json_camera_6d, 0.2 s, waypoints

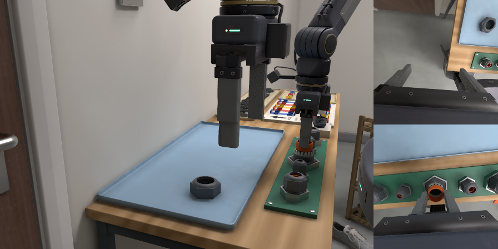R 281 35 822, 0 96 28, 41 -25 88, 37. L 69 -4 416, 1 96 28, 41 -26 87, 110. Base. Camera 1164, -1 -96 -28
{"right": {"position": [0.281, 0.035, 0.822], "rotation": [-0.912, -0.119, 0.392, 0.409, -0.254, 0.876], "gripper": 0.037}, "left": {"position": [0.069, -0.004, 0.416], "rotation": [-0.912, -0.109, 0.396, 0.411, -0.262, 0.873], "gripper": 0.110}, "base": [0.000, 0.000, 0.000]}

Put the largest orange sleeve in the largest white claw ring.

{"right": {"position": [0.281, 0.043, 0.824], "rotation": [-0.912, -0.119, 0.392, 0.410, -0.255, 0.876], "gripper": 0.031}, "left": {"position": [0.069, -0.004, 0.415], "rotation": [-0.912, -0.109, 0.396, 0.411, -0.262, 0.873], "gripper": 0.110}, "base": [0.000, 0.000, 0.000]}
